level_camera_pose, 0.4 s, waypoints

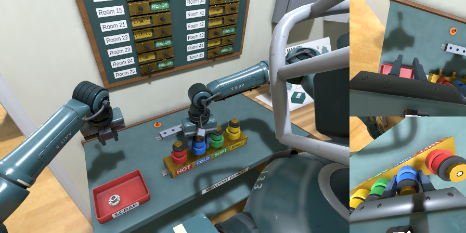R 55 485 474, -1 100 -2, -98 -1 -19, 53. L -236 390 430, -16 93 34, 90 0 44, 29. Base. Camera 552, -4 59 81, 100 7 0
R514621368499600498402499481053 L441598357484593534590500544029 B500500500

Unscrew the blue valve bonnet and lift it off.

R514621368499600498451498413045 L441598357484593534590500545029
